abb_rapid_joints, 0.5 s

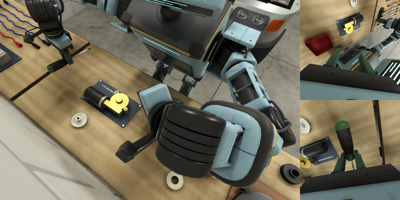R joints 154 66 -101 121 -71 96 -118, 421 -306 979, 3 3 -100, -12 -99 -3, 26. L joints 132 33 -59 74 134 -112 -142, 487 150 1144, -39 -55 -74, -32 -67 67, 58. Torso joints 322. Base. Camera 657 260 1494, -45 -28 -85, -57 82 3
T_ROB_R: MoveAbsJ [153.7,66.2,-101.3,121.3,-70.9,96.1,-118.0], vmax, fine, tool0;
T_ROB_R: g_MoveTo 26.4;
T_ROB_L: MoveAbsJ [131.9,32.7,-59.2,73.9,134.0,-111.8,-141.7], vmax, fine, tool0;
T_ROB_L: g_MoveTo 57.8;
Set_torso [321.6];
Set_base [0.0,0.0,0.0];

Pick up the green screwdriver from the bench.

T_ROB_R: MoveAbsJ [149.6,56.2,-90.0,125.7,-71.2,80.5,-127.2], vmax, fine, tool0;
T_ROB_R: g_MoveTo 0.0;
